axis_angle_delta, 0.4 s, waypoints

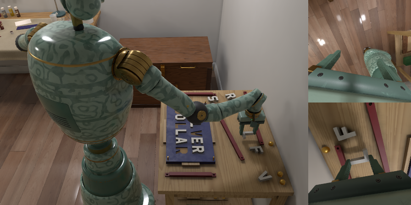R 390 -611 47, 0 -1 -100, -56 83 -1, 53. L 349 383 73, 0 0 -100, 0 -100 0, 110. Base. Camera -609 -770 1055, 62 43 -65, 54 -84 -5

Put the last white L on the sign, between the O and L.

right position: -4.4 15.6 2.0; rotation: 0.31 -0.01 -0.95 1.6; gripper: 4.3
left position: 0.0 0.0 0.0
base: 0.0 0.0 0.0
